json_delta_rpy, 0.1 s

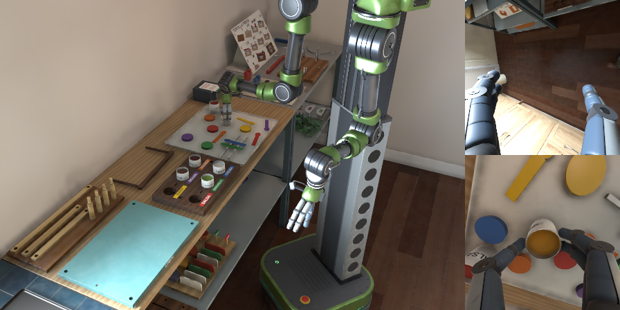R 214 -608 53, 0 1 -100, 30 95 1, 49, tips 0 -33 145, 12 33 146, -12 33 146. L 385 357 166, 50 24 -83, -69 -46 -55, 126, tips 0 75 145, 12 -74 147, -12 -74 147. Base. Camera 1135 1395 1305, -36 -75 -56, -90 43 0

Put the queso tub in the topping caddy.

{"right": {"grip": 0.24, "thumb": {"thumb_x": 0.0, "thumb_y": 9.2, "thumb_z": -1.7}, "index": {"index_x": 0.0, "index_y": -6.6, "index_z": -1.2}, "middle": {"middle_x": 0.0, "middle_y": -4.8, "middle_z": -1.3}}}
